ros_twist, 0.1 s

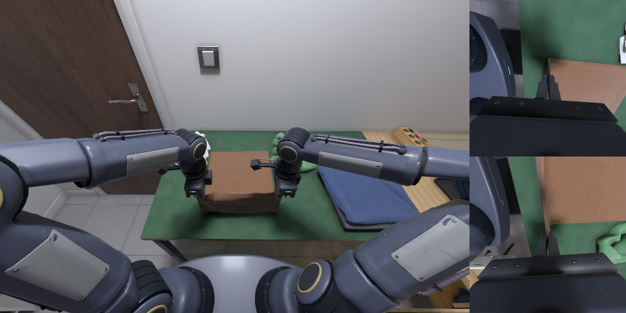R 333 -144 943, -5 0 -100, 100 -1 -5, 3. L 334 112 942, -5 0 -100, 100 0 -5, 3. Base. Head 0 49. Camera 50 -1 1462, 66 0 -75, 0 -100 0

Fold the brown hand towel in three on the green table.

right_twist: {linear: {x: 0.096, y: -0.001, z: -0.033}, angular: {x: 0.01, y: 0.24, z: 0.00}}
right_gripper: {position: 0.001}
left_twist: {linear: {x: 0.095, y: 0.001, z: -0.035}, angular: {x: 0.00, y: 0.22, z: 0.00}}
left_gripper: {position: 0.001}
cmd_vel: {linear: {x: 0.000, y: 0.000}, angular: {z: 0.00}}
head: {pan: 0.00, tilt: 0.00}
